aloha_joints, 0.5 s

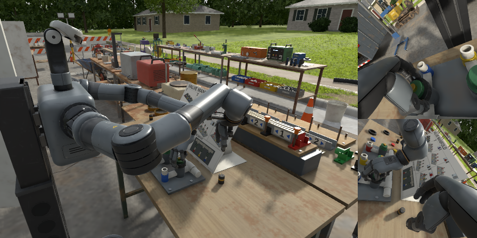R joints 27 97 -16 106 123 -67 -39, 520 -361 249, 0 0 -100, 54 84 0, 46, tips 17 16 124, 26 78 125, 6 78 125, -13 40 67. L joints 83 8 -74 65 119 -84 -89, 446 -170 86, 0 -1 -100, 92 38 0, 52, tips 18 -12 124, 27 -80 125, 6 -82 125, -14 -42 57. Torso joints 648. Base. Camera -14 -903 665, 49 78 -39, 85 -53 0
[1.456, 0.136, -1.286, 1.127, 2.077, -1.468, -1.551, 0.54, 0.018, -0.012, 0.124, 0.027, -0.080, 0.125, 0.006, -0.082, 0.125, -0.014, -0.042, 0.057, 0.466, 1.701, -0.281, 1.849, 2.154, -1.173, -0.679, 0.47, 0.017, 0.016, 0.124, 0.026, 0.078, 0.125, 0.006, 0.078, 0.125, -0.013, 0.040, 0.067, 0.648, 0.000, 0.000, 0.000]

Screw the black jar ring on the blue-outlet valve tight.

[1.441, 0.178, -1.289, 1.194, 2.065, -1.404, -1.450, 0.68, 0.017, -0.003, 0.124, 0.028, -0.089, 0.125, 0.006, -0.091, 0.125, -0.014, -0.041, 0.060, 0.467, 1.701, -0.281, 1.851, 2.153, -1.173, -0.677, 0.47, 0.017, 0.016, 0.124, 0.027, 0.078, 0.125, 0.006, 0.078, 0.125, -0.013, 0.040, 0.066, 0.648, 0.000, 0.000, 0.000]
